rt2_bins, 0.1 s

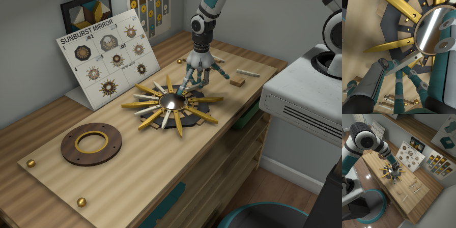R 531 -11 82, 0 0 -100, 96 -28 0, 14, tips 0 -13 147, 113 -37 129, 9 14 148, -9 13 149, -113 -37 129. Base. Camera -102 817 743, 54 -57 -62, -72 -69 1

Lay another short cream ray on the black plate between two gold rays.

0 128 128 127 128 127 128 255 128 128 128 128 128 128 128 128 128 128 128 128 128 128 128 128 128 128
